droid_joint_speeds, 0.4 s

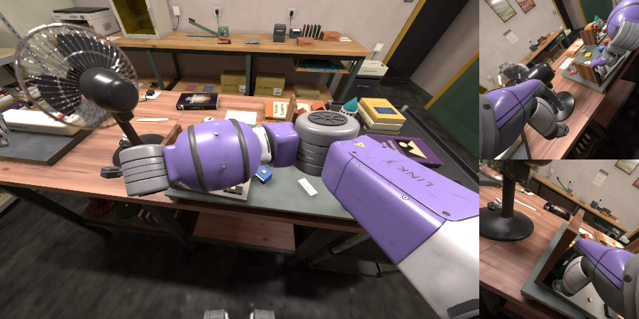R joints 97 -4 -94 102 39 -100 114, 407 163 79, 4 12 -99, 99 -15 3, 9, tips 14 33 124, 25 58 125, 4 57 125, -10 43 56. L joints 116 106 -70 112 112 -80 -20, 330 430 283, 0 0 -100, -87 49 0, 29, tips 15 -24 124, 24 -68 125, 6 -70 125, -10 -40 66. Torso joints 478. Base. Head 0 49. Camera 140 -1 466, 66 0 -75, 0 -100 0

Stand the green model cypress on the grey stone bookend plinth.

[0.02, 0.00, 0.04, 0.02, 0.03, -0.03, -0.01, 0.86, -0.009, -0.065, 0.024, 0.010, 0.037, 0.014, -0.004, 0.034, 0.013, 0.000, 0.000, 0.000, 0.00, 0.00, 0.00, 0.01, 0.00, 0.00, 0.00, 0.69, 0.000, 0.000, 0.000, 0.000, 0.000, 0.000, 0.000, 0.000, 0.000, 0.000, 0.000, 0.000, 0.000, 0.000, 0.000, 0.000, 0.00, 0.00]
